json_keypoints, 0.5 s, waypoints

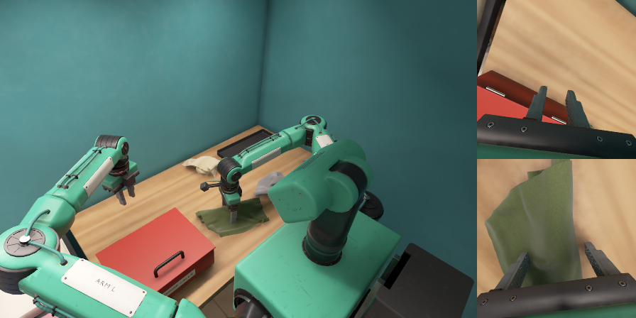R 478 -131 19, 1 0 -100, 92 -38 1, 88. L 663 166 153, 1 -1 -100, 35 -94 1, 31. Base. Camera -63 374 841, 56 -56 -61, -69 -72 3
{"right": {"points": [477.6, -131.1, 138.5, 428.5, -110.6, 18.2, 528.1, -151.9, 18.9]}, "left": {"points": [662.7, 167.6, 273.4, 672.2, 142.5, 153.7, 654.5, 190.3, 153.1]}, "base": [0.0, 0.0, 0.000]}

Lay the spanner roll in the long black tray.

{"right": {"points": [477.5, -131.1, 134.4, 431.4, -112.2, 13.9, 525.5, -151.3, 14.9]}, "left": {"points": [661.9, 166.9, 272.9, 671.9, 142.1, 153.2, 654.2, 189.9, 152.6]}, "base": [0.2, 0.2, 0.000]}
